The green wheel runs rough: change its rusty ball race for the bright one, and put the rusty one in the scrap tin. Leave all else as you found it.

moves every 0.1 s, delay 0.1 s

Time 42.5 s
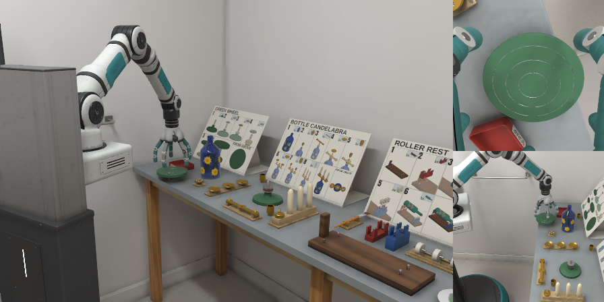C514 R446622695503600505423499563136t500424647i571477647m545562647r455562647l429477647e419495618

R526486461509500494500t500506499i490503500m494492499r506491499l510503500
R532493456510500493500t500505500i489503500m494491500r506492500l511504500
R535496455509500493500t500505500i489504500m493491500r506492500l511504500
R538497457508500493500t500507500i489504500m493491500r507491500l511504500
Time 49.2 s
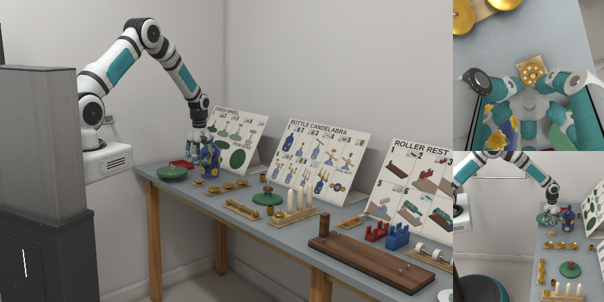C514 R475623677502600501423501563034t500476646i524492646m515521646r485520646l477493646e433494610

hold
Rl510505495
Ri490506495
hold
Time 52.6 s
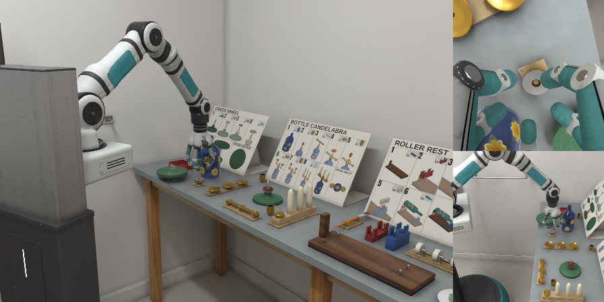C514 R478625676503600503423501563050t500467647i531490647m519527647r481526647l469490647e434496611

R540490473508500491500
R544495470508500491500
R545497469507500492500
R544497470505500494500
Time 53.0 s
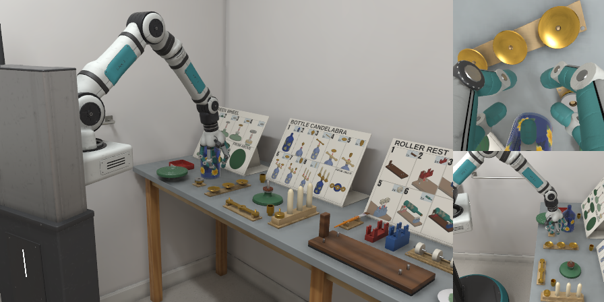C514 R498621664517597516423503563050t500467647i531490647m519527647r481526647l469490647e439489600

R545498470
R545500470500500500500
R545501470498500502500
R546500471496500504500
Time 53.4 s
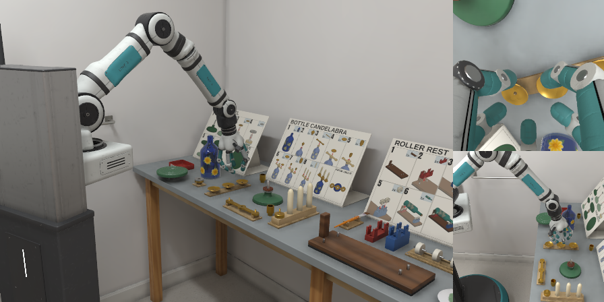C514 R518621652517597517423503563050t500467647i531490647m519527647r481526647l469490647e448491594

R546501471494500506500
R545502472492500508500
R543503473491500509500
R536502477492500508500
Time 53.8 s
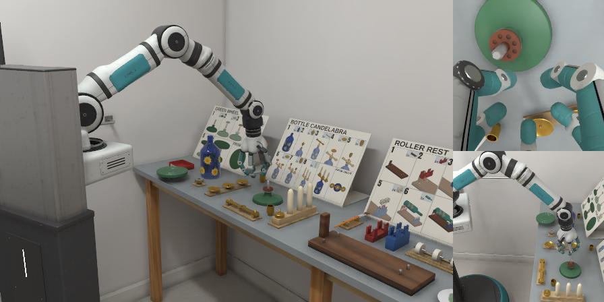C514 R537622640506600506422501563050t500467647i531490647m519527647r481526647l469490647e461504591

R525501483494500506500
R513500491496500503500
hold
R500499500
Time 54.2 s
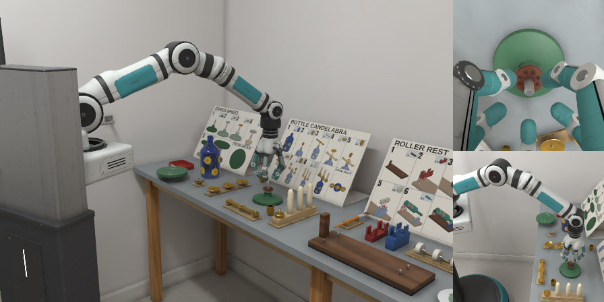C514 R545623635500600500422500563050t500467647i531490647m519527647r481526647l469490647e466512591

hold
hold
R499503500
R498510500
R498518499
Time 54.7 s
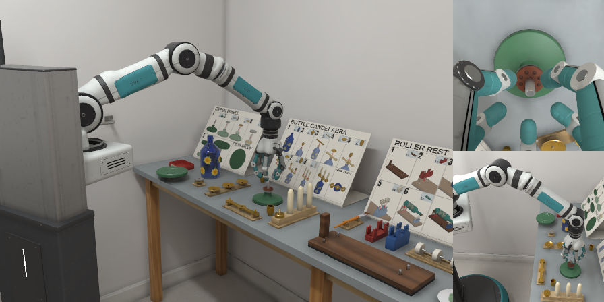C514 R545623635500600500422500563050t500467647i531490647m519527647r481526647l469490647e466512591

R499522499
R499522499
R499517500
R498510500t500504500i496501500m498497500r502497500l503501500
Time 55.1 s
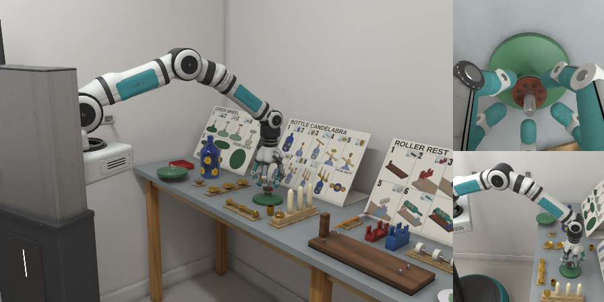C514 R544633635500600500422500563050t500467647i531490647m519527647r481526647l469490647e468518592

R499504500t500507500i493502500m496494500r504494500l507502500
Rt500510500i490503500m494492500r506492500l510503500
Rt500505500i495502500m497496500r503496500l505502500
Rt500500499i500500499r503496500l505502500
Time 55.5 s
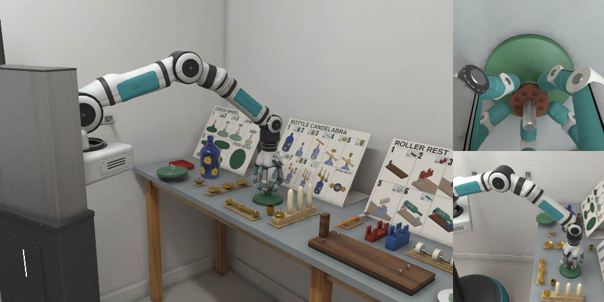C514 R544636635500600500422500563038t500474647i526492647m516522647r484522647l474492647e468519592

Rt500505497i492502496m495493496r504494496l507502496
Rt500509496i487504494m492489494r508490494l512504494
Rt500510496i486505493m492488493r507490493l512504493
Ri487505494r507490494
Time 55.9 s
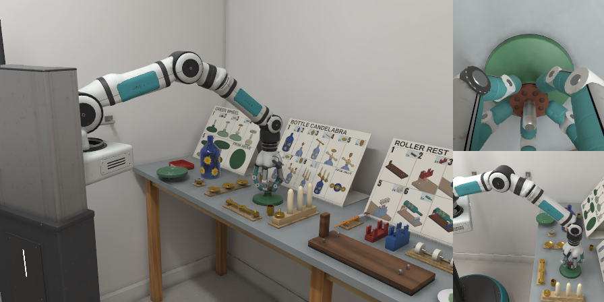C514 R544636635500600500422500563035t500475646i525492646m515521647r486520646l477492646e468519592

R498499499
hold
Rl511504495
hold
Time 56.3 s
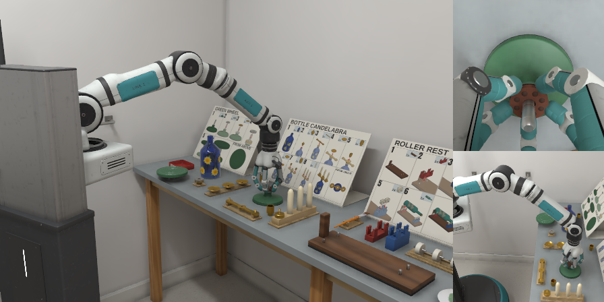C514 R544636635500600500422500563034t500475646i525492646m515521646r486520646l477492646e468519592

hold
R499489500
R499480500
R499472500i487505494m493488494l512504494
R497470500i488505494m493489494
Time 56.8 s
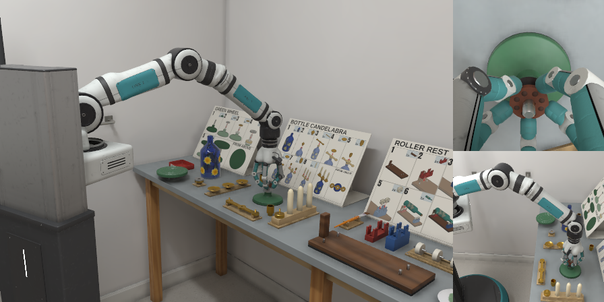C514 R544631635500600500422500563034t500475646i524492646m515521646r486520646l476492646e468517592

R490472504502500499500
R481479509503500497500i487505494m493488493
R467486516506500495500t500510495i485506493m492486492r508488493l514505493
R456491522508500493500t500512495i483507492m491485492r509487493l516505492
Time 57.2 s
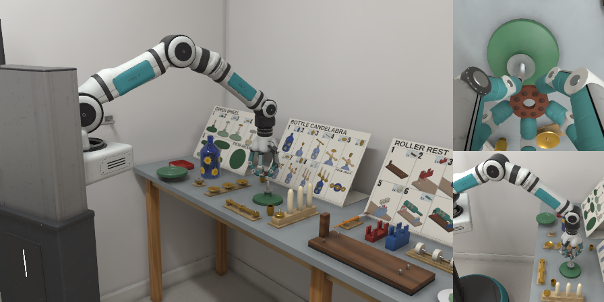C514 R539621638503600503422500563034t500475646i524492646m515520646r486520646l477492646e463507591

R450493525509500491500t500508496i488505494m494489494r507491495l511504494
R449495526509500491500
R449496526508500493500l511504495
R449497526508500494500
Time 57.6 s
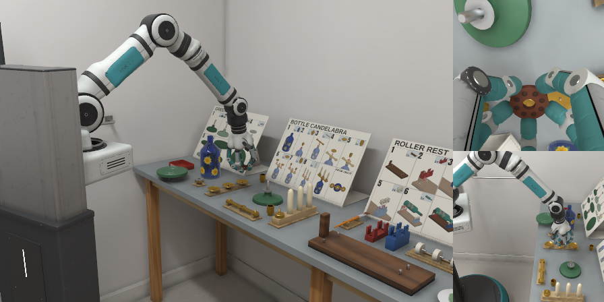C514 R518618649516597516423502563034t500475646i525492646m515521646r486520646l477492646e449491592

R450497526508500495500r506490495
R450497525507500496500
R450497525505500498500
R450498526505499500500
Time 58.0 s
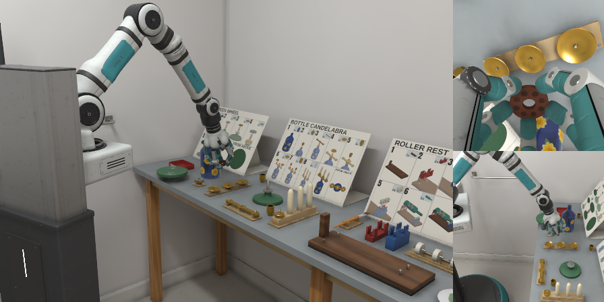C514 R494617662523594527423501564034t500475646i524492646m515520646r485520646l477492646e435482595

R451499526504499501500
R451499526503499502500t500509496i487506494m493488494r507490494l512504494
R452499529502499503500i488506495m494488495r507491495l511504495
R455499532502499504500i487506494m493488494r507490494l512504494
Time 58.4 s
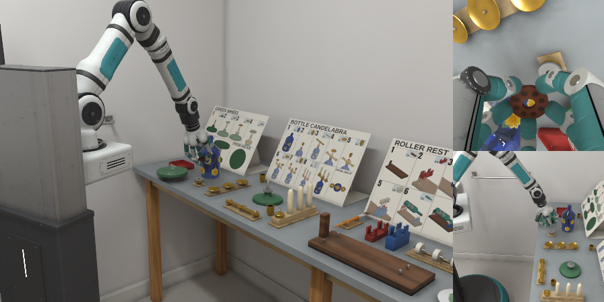C514 R475617672521593531422497563034t500475646i524492646m515520646r485520646l477492646e428481598

R460500537502498504500t500508497i488505494m494488494r506491495l511504495
R465501541503497503500t500510496i486506493m493486493r507489494l513504494
R471501546503496502500t500509496m493487493l512504494
R477500550503496501500t500510495i485506492m492486492l514505493
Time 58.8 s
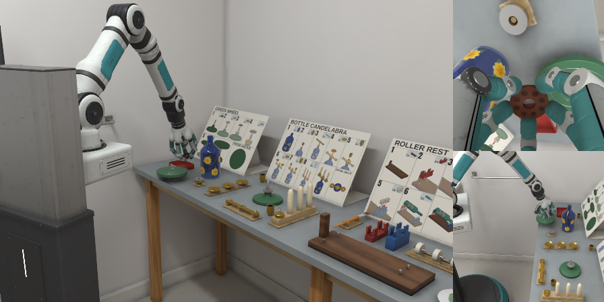C514 R459618689516593534421492560034t500475646i525492646m515520646r486520646l477492646e421483605

R485500553503496500500t500512494i483507491m491484491r509487492l515505492
R490501553503495500500i482507491m490484491r509486492l516506492
R494501554503495500500
R497501554503495499500
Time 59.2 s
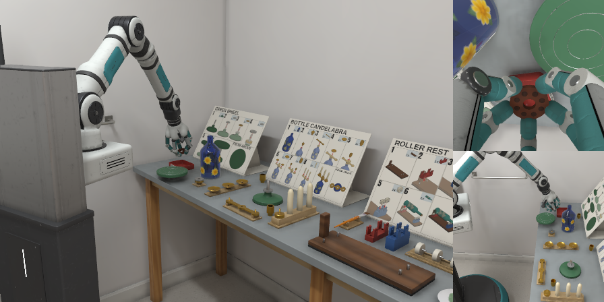C514 R452619715513591539416489554034t500476646i524492646m515520646r486520646l477492646e419495618

R497504554503495499500
R497508552503496499500
R498516544503496499500
R499523534502497499500
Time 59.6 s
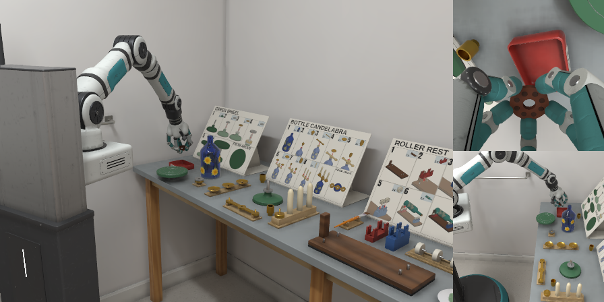C514 R450622736512590542413489549034t500476646i524492646m515520646r486520646l477492646e418507626

R500525519502498499500
R500521507
R501511500
Rt500508497i488506494m494488494r506491495l510504495
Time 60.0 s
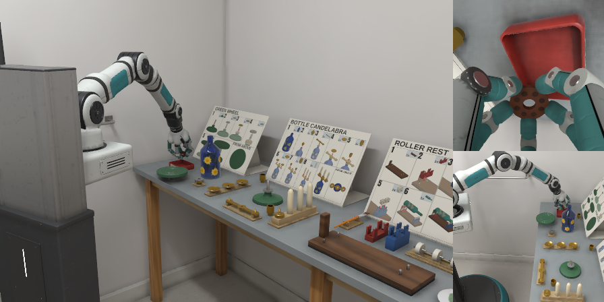C514 R450632743512589543412489546034t500476646i524492646m515520646r486520646l477492646e419521632

hold
hold
Rl511504495
R500499499
R500505499
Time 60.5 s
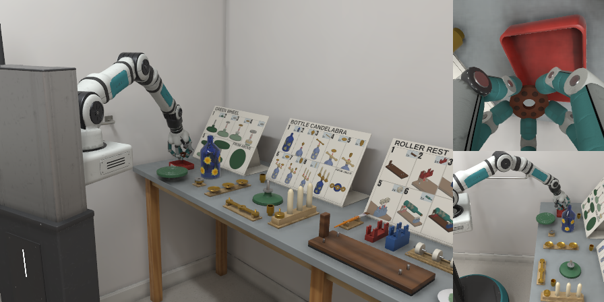C514 R450632743512589544412489546034t500475646i524492646m515521646r485520646l477492646e419522632

R501514498
R501520498
R501518498
R500512498t500504498i494503497m497493497r503495498l506502498
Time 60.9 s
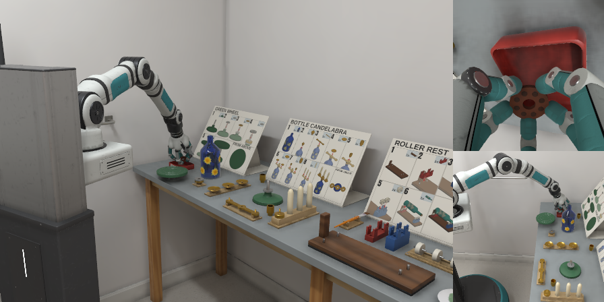C514 R450640743512589544412489546034t500475646i524492646m515521646r485520646l477492646e419527634

R500505499t500501500i499500500m500499500r500499500l501500500
Rt500499500i501500500m500501500r500501500l499500500
Rm500501500r500501500
Rt500499499i501500499m500500499r500501499l499500499
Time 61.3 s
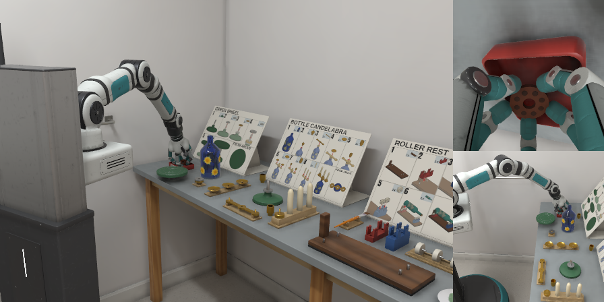C514 R450641743512589544412489546037t500474647i526491647m516522647r485521647l475492647e419528634

Rt500499500m501500500r499501500
Rt500498500i502500500m501501500l498499500
Rm501501500r499501500
R501499498l499500500
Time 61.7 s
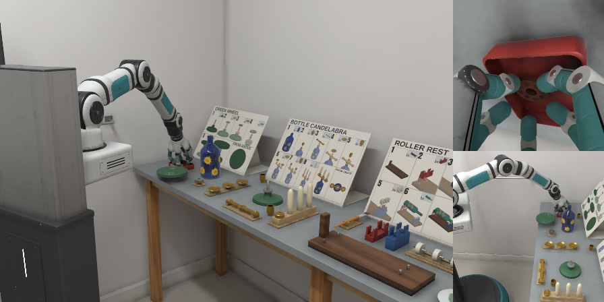C514 R450641743512589544412489546040t500472646i526491646m517523647r484522646l474491646e419528634

Ri502499500
R501499498
R501499498i502499500
hold
Ri502500501
R500497498i502500501
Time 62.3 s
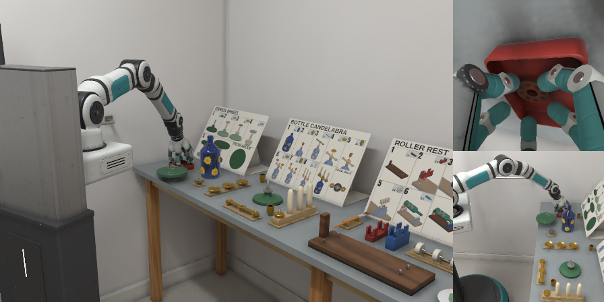C514 R451641743512589544412489546041t500472646i527491646m517523647r484523646l473491646e420528634

R500489498
R500480498t500499500i503500500m501501500r499501500l499499500
R499471493500501500500t500495500i505499500m503504500r497504500l495498500
R498468484498502501500t500494500m503505500r496505500l494498500
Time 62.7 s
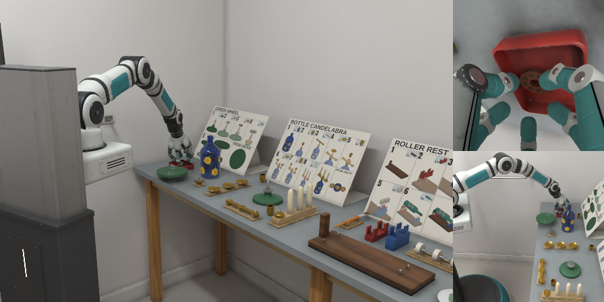C514 R450636742512589544412489546042t500471646i530491647m517524647r483523646l473491646e419525633

R496474469496503502500
R494484456495504503500i501499500
R492492447494505503500t500499500m501501500
R493496444493506504500
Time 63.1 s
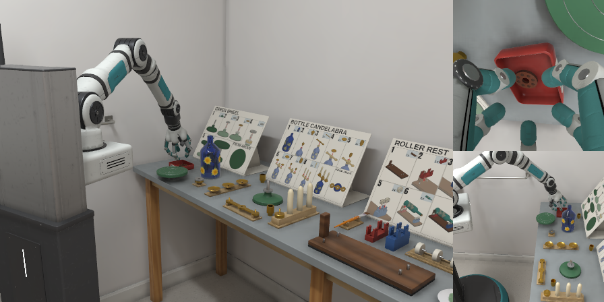C514 R448627728512592538415489551053t500466646i533489647m520528647r480528646l468489646e418509627

R496498442492506504500
R502498443491505504500
R511498444490504505500
R520499447489504505500
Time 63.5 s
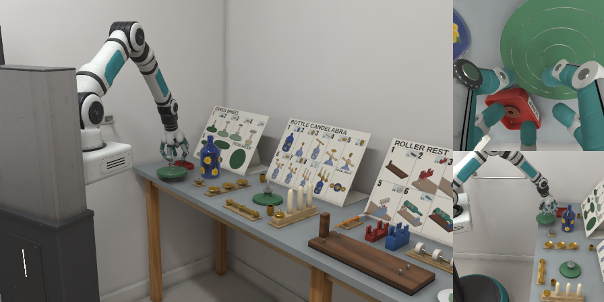C514 R449626701508596525420491560054t500465646i533489647m521528647r480528646l467489646e419494617

R531500454488503505500
R540502461488502505500
R546505468488501504500
R546507474489500503500
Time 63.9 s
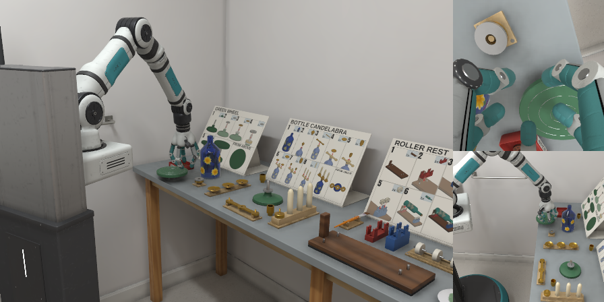C514 R462627685503599511423496563054t500465646i533489647m521528647r480528646l467489646e426493613

R534509482492500502500
R520511489495500501500
R509508495
hold
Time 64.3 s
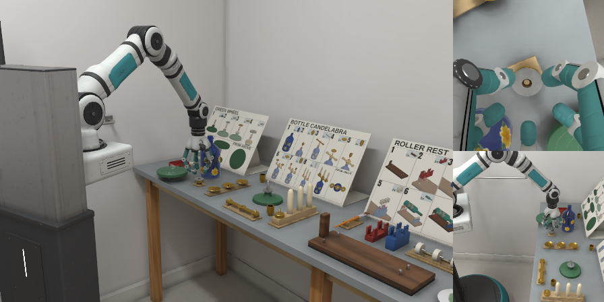C514 R474631679500600500423500563054t500465646i533489647m521528647r479528646l467489646e434499614

R500499499500500500500
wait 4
R500499500
hold
hold
hold
R500505499l499500500
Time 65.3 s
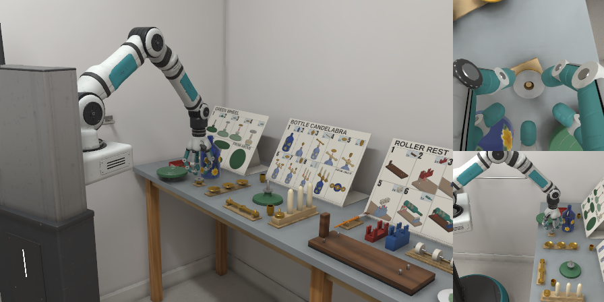C514 R475632679500600500423500563054t500465646i533489647m521528647r479528646l467489646e435500614

R500512500t500504499i494502498m497495498r503496499l504502499
R499518500t500501500i499501500m499499500r500500501l500500501
R499520499t500502499i497501499m498498499r501498499l502501499
R500518498t500506498i492503497m495493497r505493497l508502497
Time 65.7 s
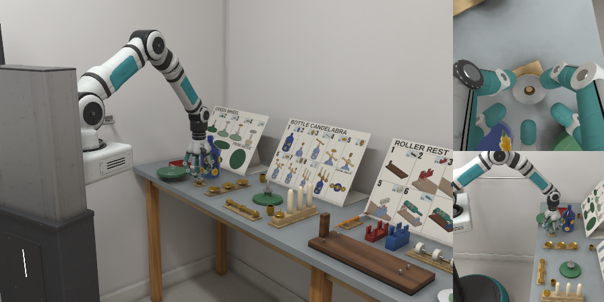C514 R474638679500600500423500563050t500467646i531490646m519526646r480527646l468490646e436505617

R500513499t500502501i499500501m499499501r501499501l502500501
R500507499t500504501i498501501m498498501r502498501l503501501
Rt500505502i500500502m498497502r503497502l504502502
R500500499t500504500i502499500m498497500r503497500l503501500
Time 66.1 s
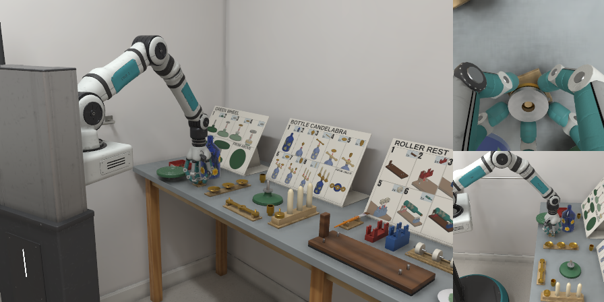C514 R474643679500600500423500563043t500470646i528491646m517524646r482524646l472491646e437507618

Rt500505500i503499500m498496500r503496500l504501500
Rt500502500i499500500m500499500r501498500l501500500
Rt500507497i491503497m495493496r505493496l508503496
R500498499t500511494i484505494m491488493r508487492l514505493
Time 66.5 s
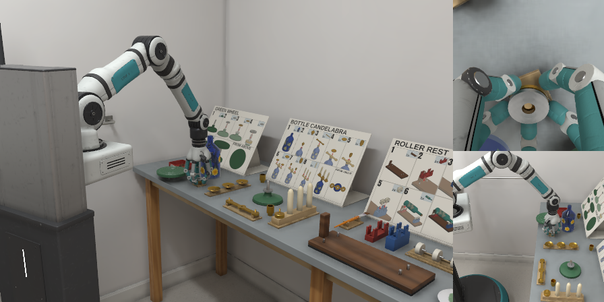C514 R474643679500600500423500563036t500474647i529491646m516521647r485521647l475492647e437507618

R500490499t500514493i483506492m489485491r511485490l517506491
R501478499r510485491
R502466497i485505493
R505459495
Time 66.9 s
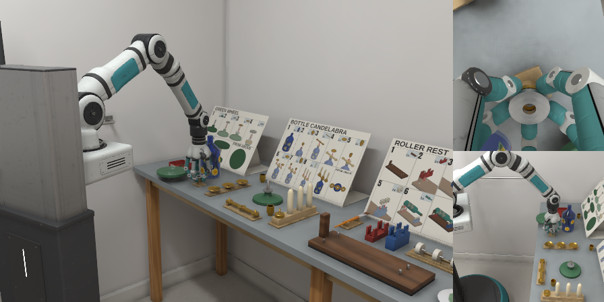C514 R475637679500600500423500563034t500476646i525492645m515520646r486520646l477492645e435502615

R513460491
R522467486
R532480478
R540491473
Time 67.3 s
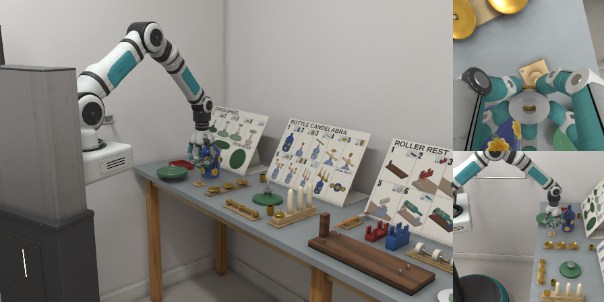C514 R481622675500600500422500563033t500476646i525492645m515520646r486520646l477492645e437495608

R545497470
R547499469
R548499468
R548499468
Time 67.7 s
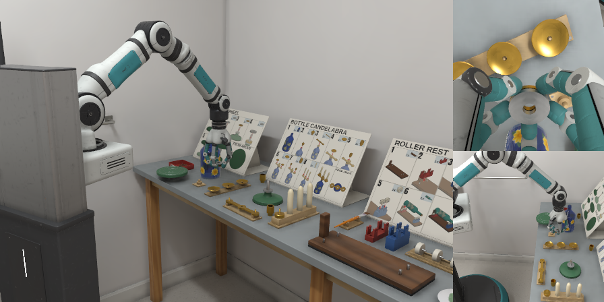C514 R498621664500600500422500563033t500476646i525492645m515520646r486520646l477492645e444496604

R547499469
R547499469
R547499469m489486491r508485492l515506493
R547499469
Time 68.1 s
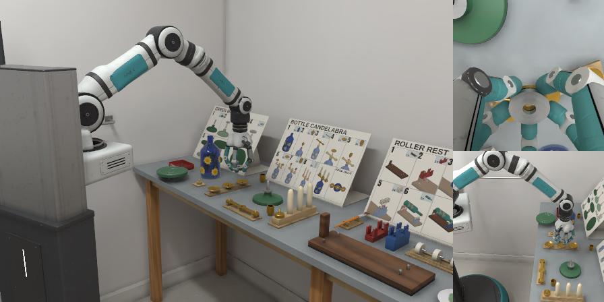C514 R519621651500600500422500563033t500476646i525492645m515520646r486520646l477492645e454501598

R546501469
R543502471
R532505478
R519506487
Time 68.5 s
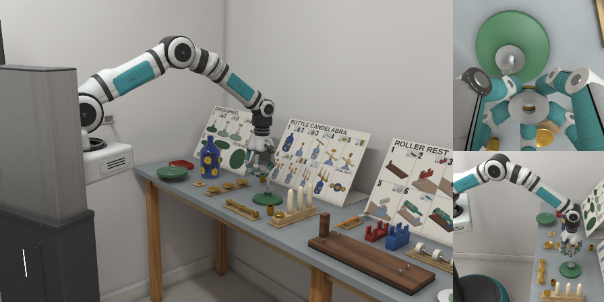C514 R539622638499600500423500563033t500476646i524492645m514521646r485520646l477492646e463509592

R508504494
hold
Rr510485492l515507492
hold
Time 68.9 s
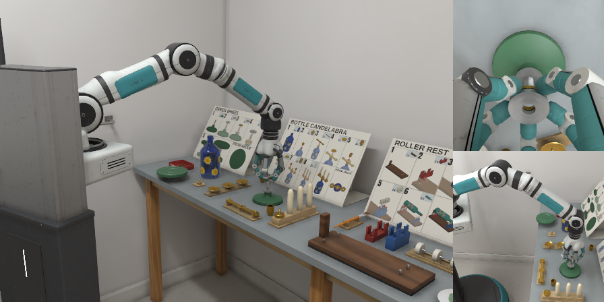C514 R545624635500600500423500563033t500476646i524492645m514521646r485520646l477492646e466513591

hold
hold
hold
R498498500
hold
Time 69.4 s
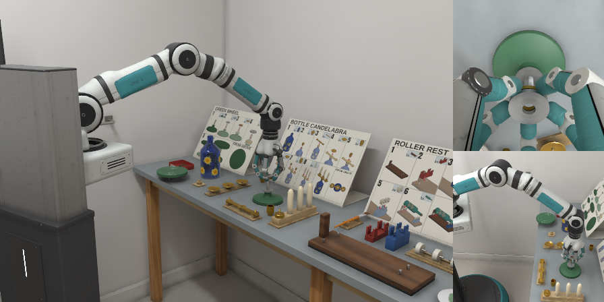C514 R544624635500600500423500563034t500476646i524492645m514521646r485520646l477492646e466513591

hold
hold
R499503499m491485492r510485491l515508492
R499507499
R499509499
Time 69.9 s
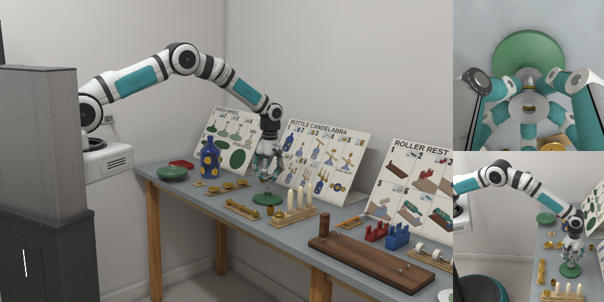C514 R544625635500600500423500563034t500476646i524492645m514521646r486520646l476493646e466513591

R499510500
R498513500
R499515500
R499515500
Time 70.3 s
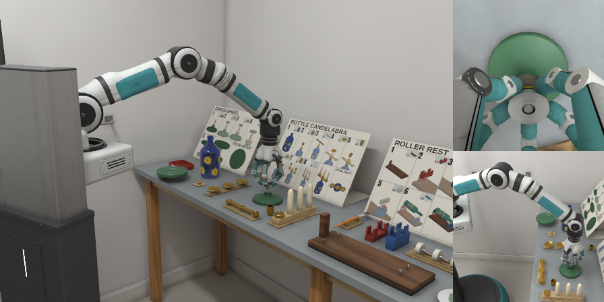C514 R544631635500600500423500563033t500476646i524492645m515520646r486520646l476493646e467516592

R499514499t500510495i489504495m492489494r507488493l512505494
R499508499t500503498i496501498m497496498r502496498l504502498
R499503500t500499500i501500500m501500500r500501500l499500500
R499500500
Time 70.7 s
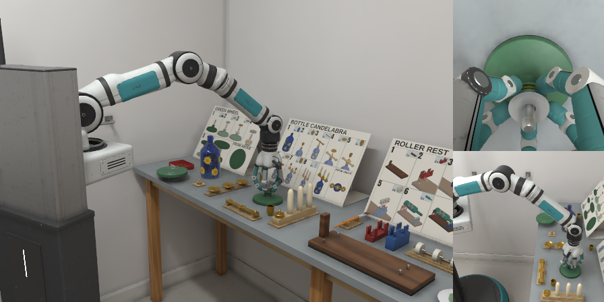C514 R544636635500600500423500563035t500475646i525492645m515521646r485521646l476493646e468519592

Rt500499500m500501500r500501500l499500500
Ri501500500m500501500r499500500
Rt500497500i503499500m501502500r498502500l497499500
Rt500492500i507498500m504505500r495505500l493498500
Rt500489500i510497501m506508500r494508500l490497500
Rt500489500i512496501m507510500r493509500l489496500
